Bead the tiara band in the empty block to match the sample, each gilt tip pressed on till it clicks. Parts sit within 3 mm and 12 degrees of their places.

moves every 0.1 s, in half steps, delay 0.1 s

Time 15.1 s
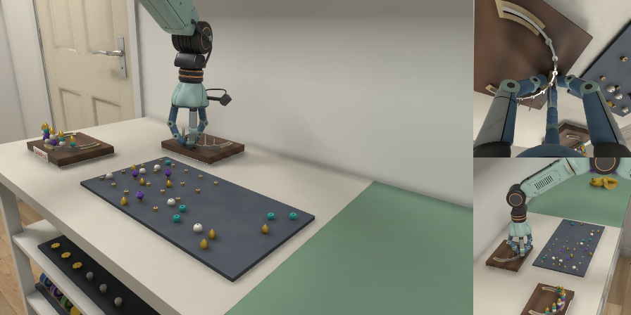C521 R471568453495600497435494424017t500482646i513508646m486508646e445465383

hold
R500484500499500499500
R500466500m499500500
R500452500499500499500
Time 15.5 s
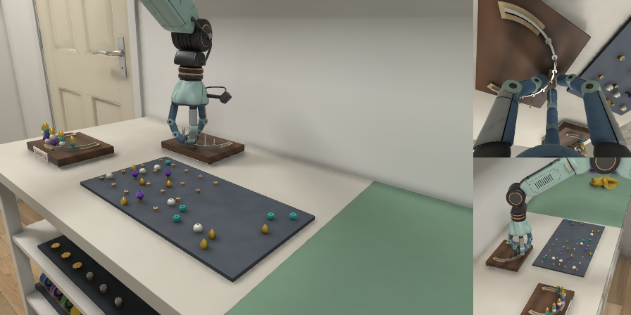C521 R471565453496600496435494424018t500483647i515509647m486509646e444464383

R500444494499500499500t500498500i502501500m498501500
R502448477500504500500
R508462452500510500500
R514478422501516499500
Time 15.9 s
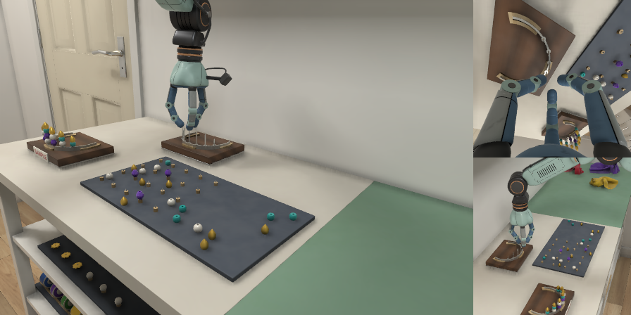C521 R471554449496600496433494426022t500481647i516509646m484509646e443456380

R518490398501520499500
R519498385500522500500
R520502381499524499500
R522504382500524497500
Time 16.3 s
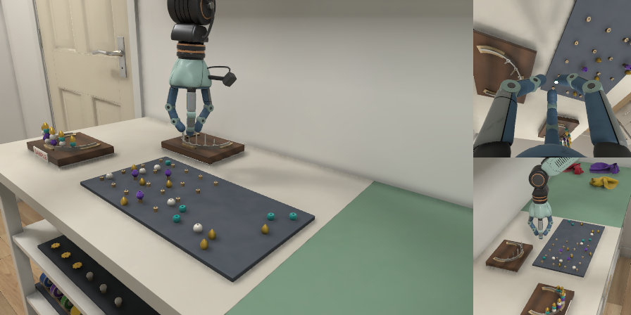C521 R475553427497600498422496437022t500481647i517510647m484509646e445439368

R520506384501522499500
R520510381500524500500
R520510381499524499500
R522512382499524499500
